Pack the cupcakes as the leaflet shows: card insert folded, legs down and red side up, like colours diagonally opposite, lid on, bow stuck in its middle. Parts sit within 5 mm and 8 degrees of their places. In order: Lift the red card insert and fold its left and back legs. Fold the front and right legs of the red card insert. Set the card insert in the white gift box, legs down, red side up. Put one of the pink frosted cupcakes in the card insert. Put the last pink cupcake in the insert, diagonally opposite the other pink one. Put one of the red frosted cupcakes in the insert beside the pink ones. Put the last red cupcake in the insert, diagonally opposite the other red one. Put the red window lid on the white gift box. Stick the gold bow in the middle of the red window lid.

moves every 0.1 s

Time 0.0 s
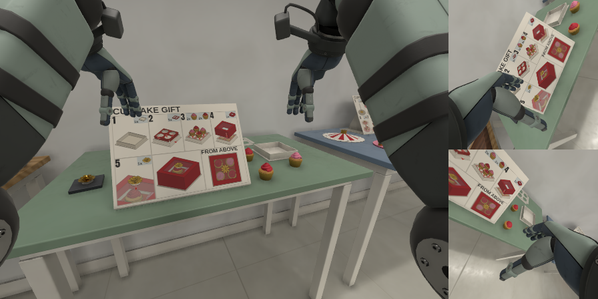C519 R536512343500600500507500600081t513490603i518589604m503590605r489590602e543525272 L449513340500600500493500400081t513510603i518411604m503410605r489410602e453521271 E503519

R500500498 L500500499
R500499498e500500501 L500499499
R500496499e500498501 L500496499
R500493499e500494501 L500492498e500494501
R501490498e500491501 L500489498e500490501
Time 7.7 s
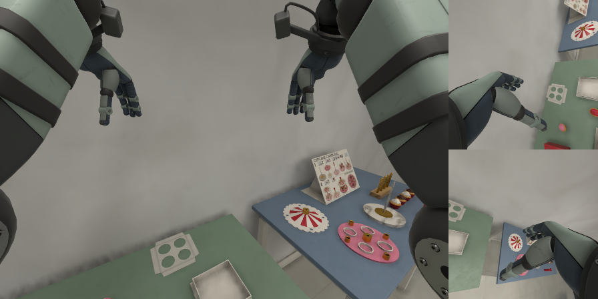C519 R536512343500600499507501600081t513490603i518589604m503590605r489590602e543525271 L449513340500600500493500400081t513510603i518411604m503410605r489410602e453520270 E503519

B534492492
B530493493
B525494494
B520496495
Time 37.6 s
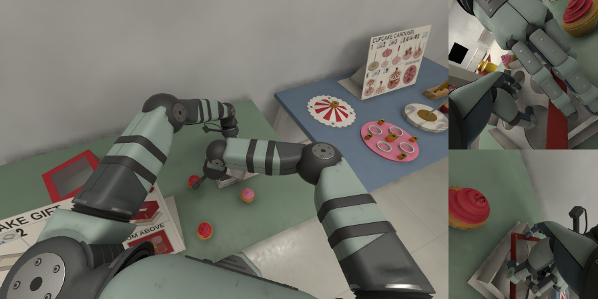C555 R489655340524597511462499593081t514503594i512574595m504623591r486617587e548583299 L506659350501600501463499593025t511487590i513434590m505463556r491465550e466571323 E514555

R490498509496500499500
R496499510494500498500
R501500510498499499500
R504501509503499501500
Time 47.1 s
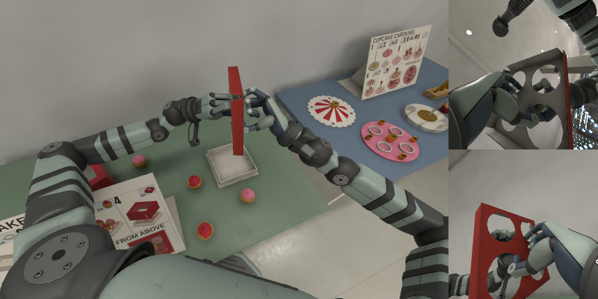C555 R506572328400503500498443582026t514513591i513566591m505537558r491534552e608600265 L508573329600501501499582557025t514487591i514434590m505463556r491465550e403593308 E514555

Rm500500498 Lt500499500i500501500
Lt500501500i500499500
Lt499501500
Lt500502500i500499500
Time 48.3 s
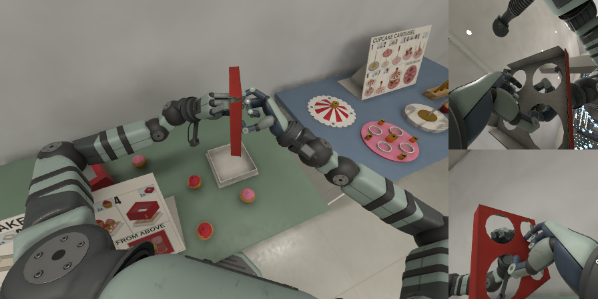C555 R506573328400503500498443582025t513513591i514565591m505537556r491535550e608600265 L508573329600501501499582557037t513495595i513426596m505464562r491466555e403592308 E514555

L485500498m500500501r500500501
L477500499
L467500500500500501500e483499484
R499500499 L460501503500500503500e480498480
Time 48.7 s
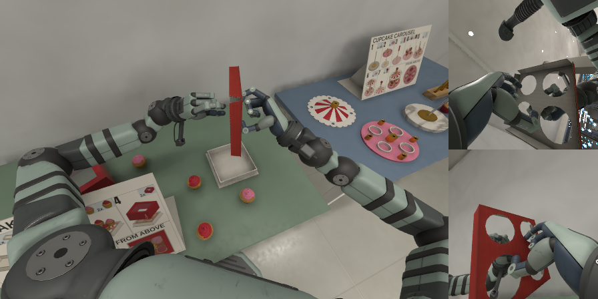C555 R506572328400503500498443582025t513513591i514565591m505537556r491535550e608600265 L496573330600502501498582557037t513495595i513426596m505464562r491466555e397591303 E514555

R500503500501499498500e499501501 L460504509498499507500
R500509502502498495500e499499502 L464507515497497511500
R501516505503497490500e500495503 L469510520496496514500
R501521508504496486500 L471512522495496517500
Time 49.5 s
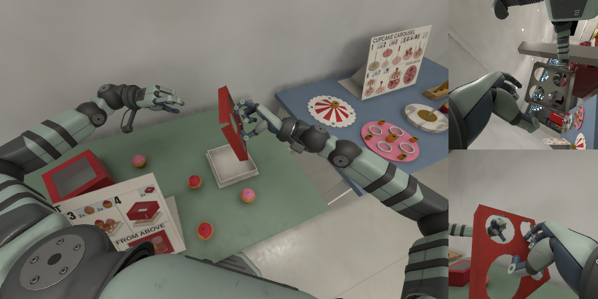C555 R506591335408538492469441574025t513513591i514565591m505537556r491535550e608593269 L467586346588546509455578544037t513495595i513426596m505464562r491466555e385580290 E514555

R500527510505495482500 L469524511495495519500
R500527510505495482500 L470525509495495519500
R500528510505495483500e490488514 L470527506495495519500
R500528509505495483500e488490515 L470528504495495519500
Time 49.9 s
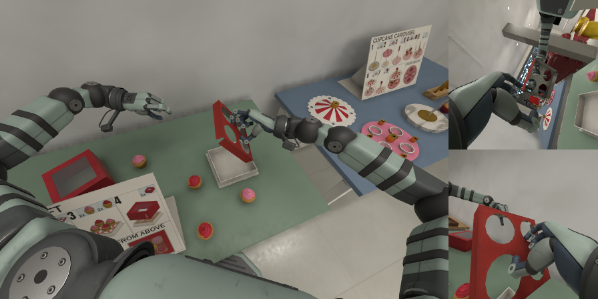C555 R506604340422561488448447567025t513513591i514565591m505537556r491535550e605587275 L453599350572569511432565534037t513495595i513426596m505464562r491466555e383575287 E514555

R500528509505495483500 L470529502495495519500
R499527509505496482500 L471530500495494519500
R499528508505495482500 L470531498495494519500
R499528507506495483500 L470532497495495519500
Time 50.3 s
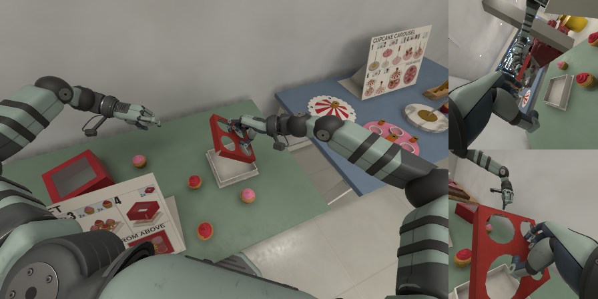C555 R506617344442580489431458559025t513513591i514565591m505537556r491535550e599581281 L439613351550586511415547523037t513495595i513426596m505464562r491466555e384570289 E514555

R499529506506495483500 L470532496495495519500
R499529506505495482500 L471532496494494519500
R499529506505495482500 L470532495494494519500
R498529505505496483500 L469533494495494519500
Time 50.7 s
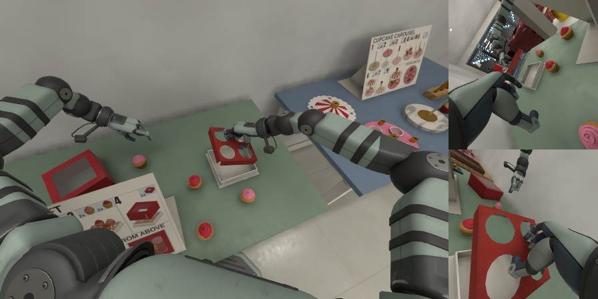C555 R506631347466594492417474550025t513513591i514565591m505537556r491535550e590576288 L424628349523597506403523512037t513495595i513426596m505464562r491466555e386568291 E514555

R498530504505496483500e476496514 L470531494495494518500
R498530504505495483500e473499513 L472528495496495516500
R499529503505495484500 L479521496497496512500
R499526502505496485500 L487514497498497508500
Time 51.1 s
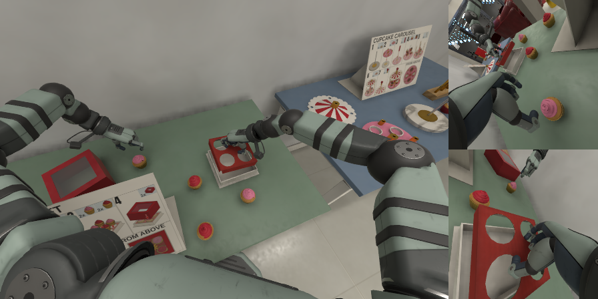C555 R506644349490599497410492543025t513513591i514565591m505537556r491535550e581574293 L413639347503600501400503504037t513495595i513426596m505464562r491466555e386569291 E514555

R500519501504497488500 L494506497
R500512500503498492500 L499501498
R500505499 L501499498500500501500
hold
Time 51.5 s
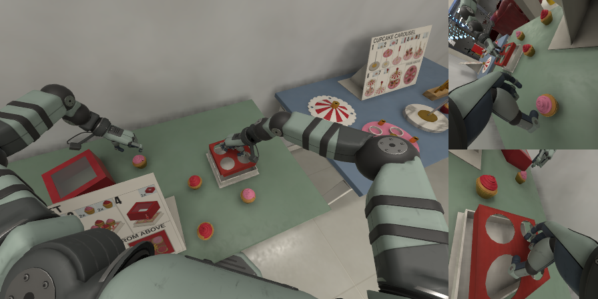C555 R506649350500600500408500540025t513513591i514565591m505537556r491535550e575573295 L411641347500600500400500504037t513495595i513426596m505464562r491466555e387569292 E514555

hold
hold
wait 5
Lt500501501i500499502m500500501
Lt500503504i501496506m500499510
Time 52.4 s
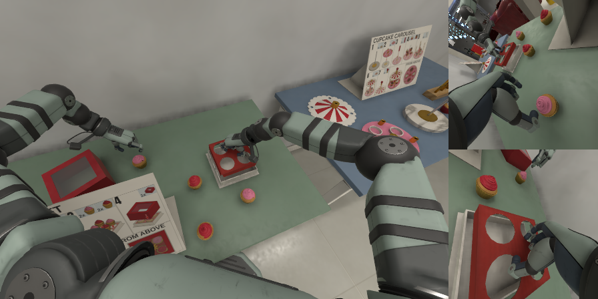C555 R506649350500600500408500540025t513513591i514565591m505537556r491535550e575573295 L411640347500600500400500504038t513495595i513426596m505464562r491466555e386569292 E514555

Lt501509508i504490508m499492527
Lt501513507i505490507m499468539
Lt502512504i505493504m500450531
Lt499506501i504498501m501461515
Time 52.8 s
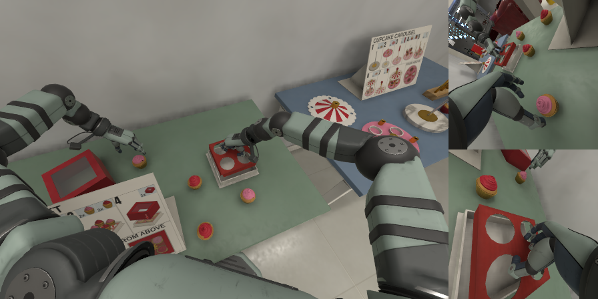C555 R506649350500600500408500540025t513513591i514565591m505537556r491535550e575573295 L411640347500600500400500504071t514508604i518413605m504436603r491466555e387569292 E514555

Lt499502500i502498500m501476502
Lt499501500i501497499m501490499
hold
R501500498499500498500 L501502499t500497501i500504501m500505500
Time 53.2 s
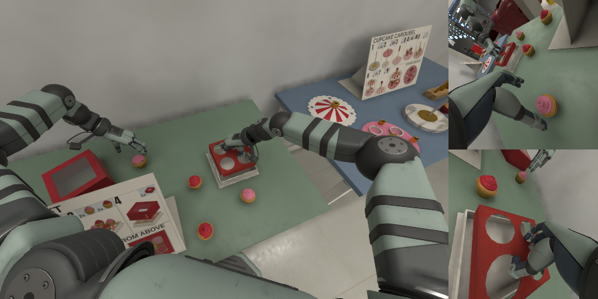C555 R506649350500600500408500540025t513513591i514565591m505537556r491535550e575573295 L411640347500600500400500504081t513510603i520411604m505412605r491466555e386569292 E514555

R501501496496500494500 L500508499t500493501i500508501m500510500
R500503495495500492500 L499518499t500492501i500506501m500506500
R500505495496500494500 L498528500t499494500i500504500m500504500
R501506497498500496500 L499531500t499495500i500504500m500503500
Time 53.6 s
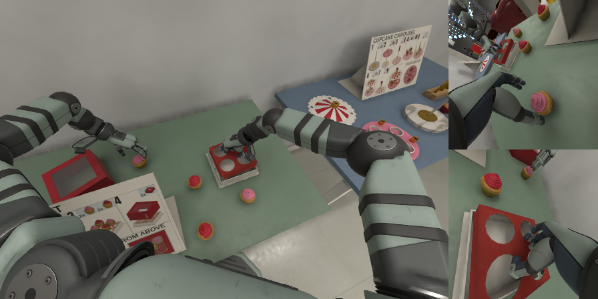C555 R507651348509599494409510540025t513513591i514565591m505537556r491535550e570572297 L411648348500600500400500504071t513502605i520419606m505420605r491466555e388571293 E514555

R501506498 L501527499t500496500
R499505499 L501520498500500500500i500499500
R497503499500500501500 L501511498t500493501i500501500m500504500r500500499
R497502499501500502500 L501504499t500499500m500501500r501500500
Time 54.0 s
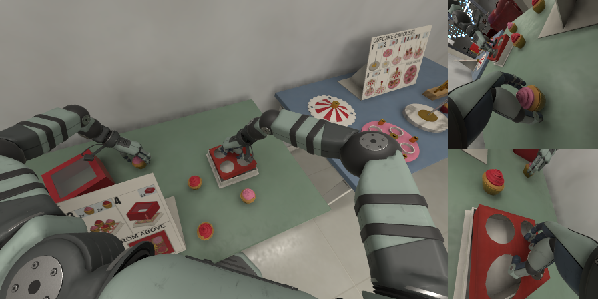C555 R506653348510599494409512540025t513513591i514565591m505537556r491535550e567573297 L411658347500600500400500504063t513498605i520421606m505423605r491466555e389574295 E514555

R499502499502500504500 Lt500497500i500501500m500502500r501500500
R502503499502500505500 Lt500503500i500501500m500499500r500500501
R502504499502500505500 L501499498t500502500
R502505498502500505500
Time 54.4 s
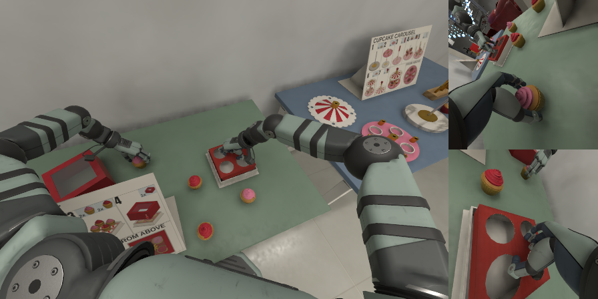C555 R505655349504600496409505540025t513513591i514565591m505537556r491535550e571575296 L411658348500600500400500504062t513498605i519423606m505424605r492466556e389574295 E514555

R501506498502500504500 Lm500499500
R501506499502500503500
R501507498
R501508498
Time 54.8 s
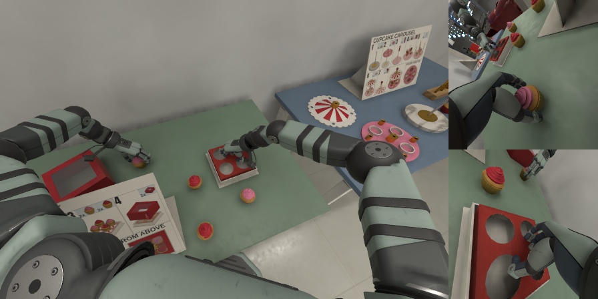C555 R505658349499600498408500540025t513513591i514565591m505537556r491535550e573578296 L411658347500600500400500504063t513498605i519423606m505423605r492466556e389574295 E514555

R501508499
R501507499
R502506498
R501504498
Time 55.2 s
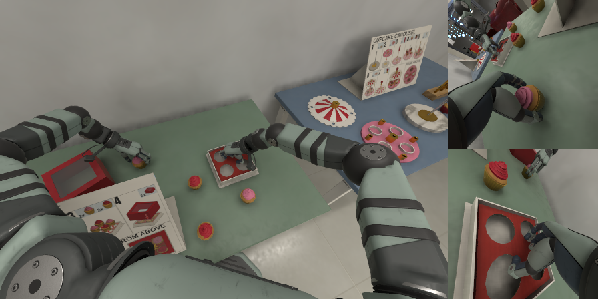C555 R506661349499600499408500540025t513513591i514565591m505537556r491535550e573580296 L411658347500600500400500504063t513498605i519423606m505423605r492466556e389574295 E514555

hold
hold
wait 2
Rt501503500 Lm500502500
Rt500501500i500499500 L501500499t500497500i500504500m500505500
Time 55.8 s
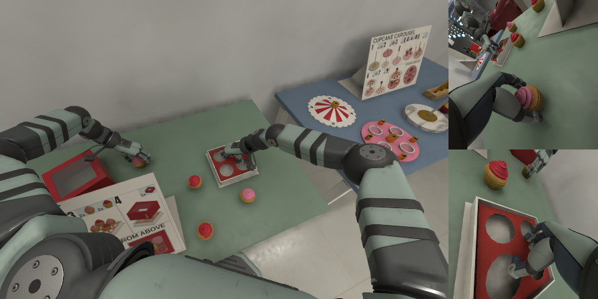C555 R506661349499600499408500540025t513513591i514565591m505537556r491535550e572580296 L411658348500600500400500504062t513498605i519423606m505424605r492466556e389574296 E514555

Rt500499500i500501500 Lt500493500i500507500
Rt499499500 Lt500491500i500509500m500505500
R501501498t499498500i500501500 Lt500497500i500503500m500505500
R501499498i500502500 Lt500502500i500499500m500505500
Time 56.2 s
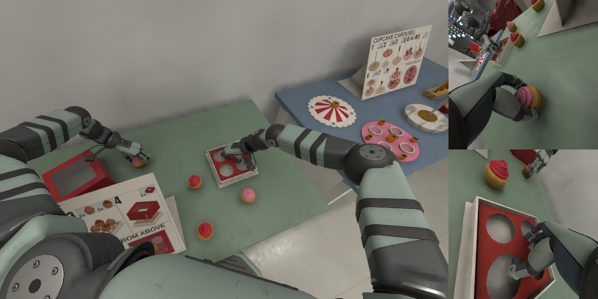C555 R506661349499600499408500540028t512511590i514566591m505537556r491535550e572580296 L411658348500600500400500504051t513493605i520430606m505430605r492466556e389574295 E514555

R501495498t500496501i500504500 Lt500498500i500500499m500501500r500500499
R501491499t501493505i499508505m500500502r500500501 Lt500492500i500503500m500501500r500500498
R501481499t501495504i499506505m500500504r500499503e503494499 Lt501487499i500505500m500503499r500500497
R503471498500501500500t500497503m500500504r500499504
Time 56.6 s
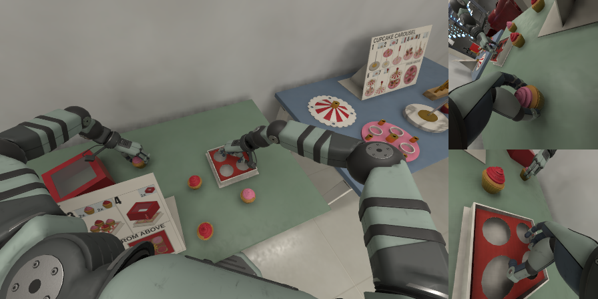C555 R506655348499600499409500540037t513505595i513574595m505536559r491534552e574578295 L411658347500600500400500504048t513490605i520430606m505430605r492466553e389574295 E514555

R510463495500503500500m500500503 L501496499t500489499i500507500m500507499r500500498
R518460490500506500500m500500502r500500502 L501491499i500508499m500508499r500500498
R531463485500509500500 L503482498t500490499r500500498
R541469481500511500500m500500501 L508475498t501489499m500506499r500500498
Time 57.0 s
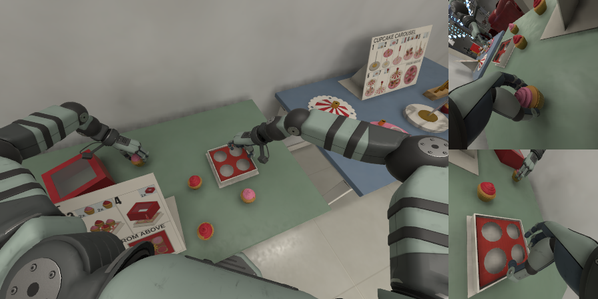C555 R516640344500600499413500550038t513505595i513574596m505536562r491534555e585568291 L411653347500600500400500504044t513489605i520433605m505433605r492466551e388573294 E514555

R547477478500511500500e543490473 L519472500500502500500
R545483478500511500500e540495471 L530473502500504500500t501489499i499505500m500506500r500500498
R536489483500508500500e527494477 L541479504500505500500t500492499i499504500m500505500r500499498
R523493489500505500500 L548486506500505500500t500494499i499503500m500503499
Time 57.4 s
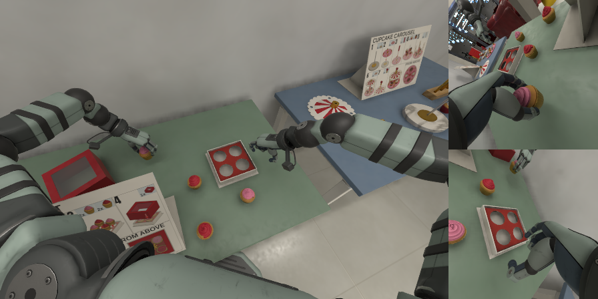C555 R532633337499600499421500562038t513505595i513574596m505536562r491534555e601564279 L425644350500600500400500509042t513488605i520434605m505434606r492465549e388569296 E514555

R511497495500503500500 L551491506500505500500t500496499m500502499r500499499
L552492505500505500500t500497500i500502500r500500501
L553493505500505500500t500498500i500501500m500501500r500500502
L553495505500506500500t500498500r500500503
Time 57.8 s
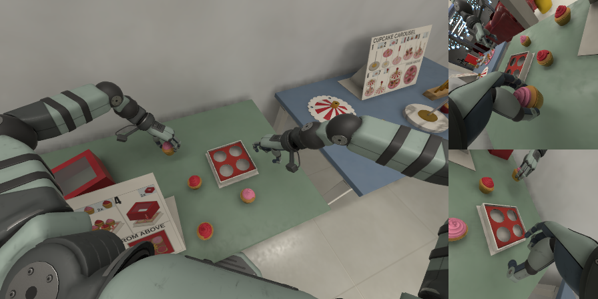C555 R534633336499600499422500563038t513505595i513574596m505536562r491534555e603564277 L448641352500600500401500517043t513489604i520433605m505433605r492465550e396567303 E514555

R501499498 L554495505500506499500t500498500
L553496505500505499500t500499500m500501500r500501502
L553498505501505500500r500501502
L553499506501506500500e537503524
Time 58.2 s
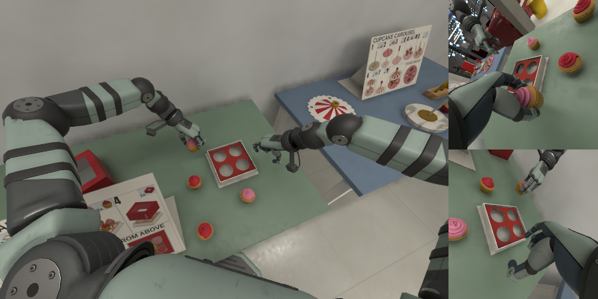C555 R534633336499600499422500563038t513505595i513574596m505536562r491534555e603563276 L471640355500600500403500526044t513490605i520433605m505433605r492466552e408565313 E514555

L553500505500506500500t501495500e542504523
L552501505500505500500t501494500m500502500r500500499e542505521
L552503505501505499500i500502500
L552506505500506499500r500499498
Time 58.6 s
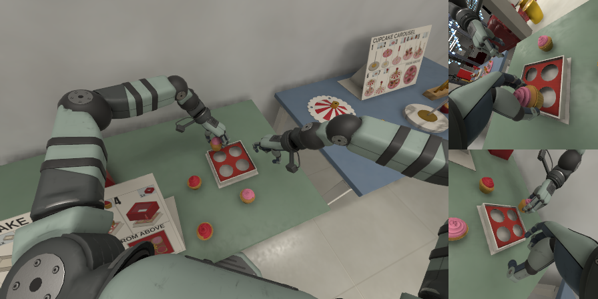C555 R534633336499600499422500563038t513505595i513574596m505536562r491534555e603564276 L493642358500600500406500534043t513489605i520433605m505433606r492466552e426567322 E514555

L548507505500505500500t500497500
R500499499 L543508504501504500500
L532508502501503500500t500498500i499502500r500500501
L520506501500503500500i499501500m500501500
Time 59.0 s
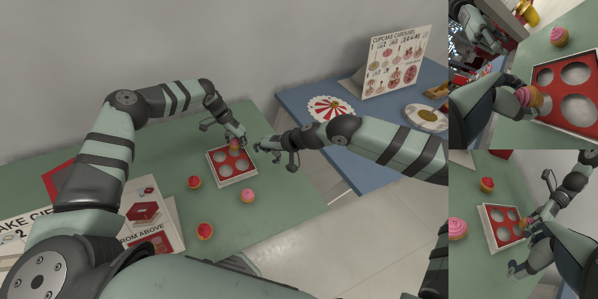C555 R534633336499600499422500563038t513505595i513574596m505536562r491534555e602564276 L510645360500600500408500539044t513489605i520433606m505433606r492465551e445570325 E514555

L508503500t500498500r500501502
Lt500496499i500502499m500502499
L499499499t500494499r500500499
Li500503500m500503499
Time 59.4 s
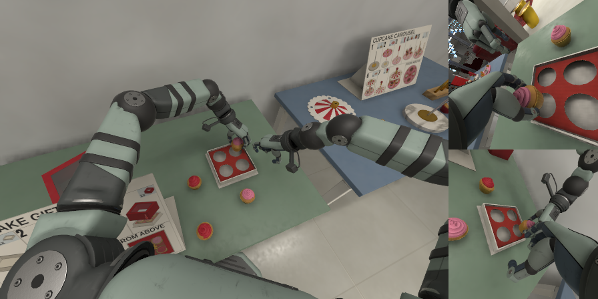C555 R534633336499600499422500563038t513505595i513574596m505536562r491534555e603564276 L512646360500600500408500540043t513489604i520433605m505433605r492466552e449571325 E514555

L499500499t500495500
L498504499
L497509499t500496500i500502500m500502500
L496515499t500497500
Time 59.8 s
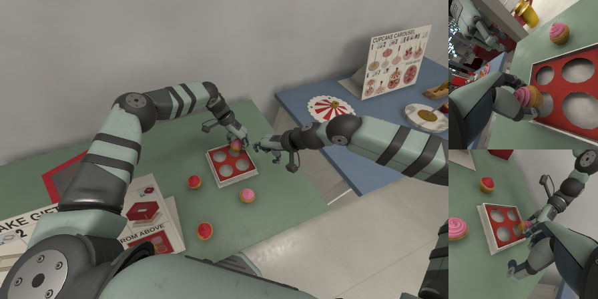C555 R534633336499600499422500563038t513505595i513574596m505536562r491534555e602564276 L511649361500600500408500540043t513489605i520433605m505433605r492465551e448572325 E514555

L496519499501500499500t500498500i500501500m501501500
L497519499r500500501
L498515499t500498500m500501500
L499510498t500497500r500500502
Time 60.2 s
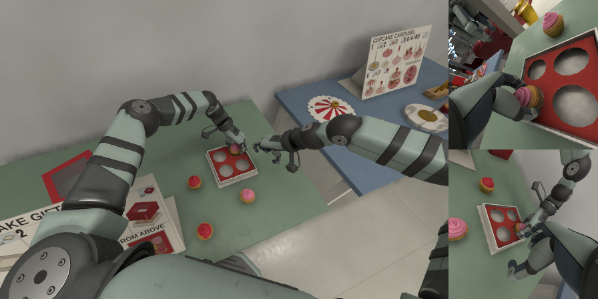C555 R534633336499600499422500563038t513505595i513574596m505536562r491534555e603564276 L510657361501600500408500540044t513490605i520433606m505433605r492466552e449577325 E514555

L500505499t500495500m500502500r500500501
Li499502500r500500499
hold
hold
Lt499495499r500500499
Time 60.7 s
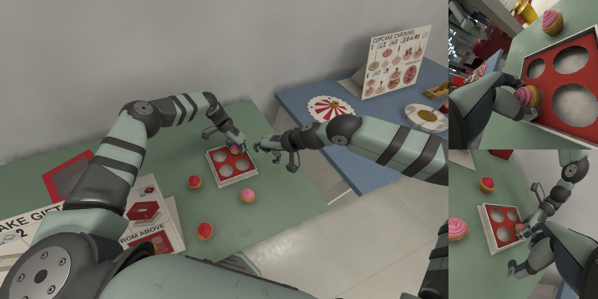C555 R534633336499600499422500563038t513505595i513574596m505536562r491534555e603564277 L510657361501600501408500540044t513490605i519433606m505433606r492466551e450577325 E514555

Rt500499502i500502503m500500504
Rt500494506i502507507m499504519
Rt501489508i505512508m499524537
Rt501487506i505511505m500544537
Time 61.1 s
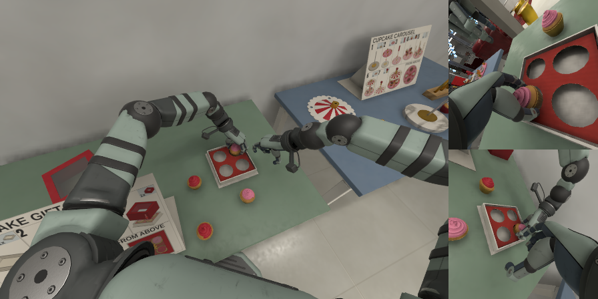C555 R534633336499600499422500563050t513499601i515582603m504541583r491534555e603564277 L510657361501600501408501540043t513489604i519433606m505433605r492466551e450577325 E514555

Rt501491502i505504502m501547522
Rt499496500i503502500m501530506
Rt499498500m501515500
hold
